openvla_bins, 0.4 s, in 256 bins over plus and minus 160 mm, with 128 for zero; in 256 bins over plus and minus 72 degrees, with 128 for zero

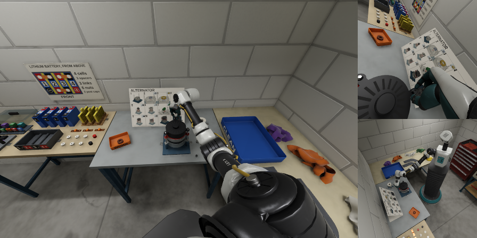R -23 -15 846, 1 75 67, -76 -43 49, 7, tips 15 31 125, 15 62 125, 6 43 72, -10 39 63, -22 40 57. Base. Head -37 41. Camera 733, 0 -75 -66

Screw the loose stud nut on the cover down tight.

127 128 128 128 114 116 0 128 133 127 128 124 127 128 128 128 128 128 128 128 128 129 128 128 128 128 128
